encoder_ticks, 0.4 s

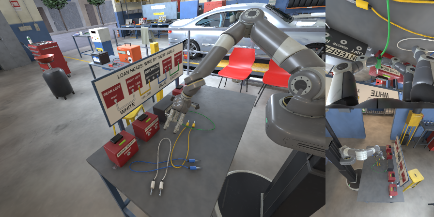R joints 48 62 68 124 -123 56 -39, 612 77 119, 44 5 -90, -32 94 -10, 8, tips 0 -18 157, 30 95 176, 0 13 160, -30 94 176. Torso joints 866. Base. Camera 286 685 679, 44 -69 -58, -87 -49 -8
2589,2757,2822,3461,652,2690,1606,8,0,-18,157,30,95,176,0,13,160,-30,94,176,866,0,0,2048

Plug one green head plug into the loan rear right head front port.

2475,2818,2849,3397,642,2733,1730,0,0,-8,152,30,95,176,0,-5,150,-30,94,176,866,0,0,2048
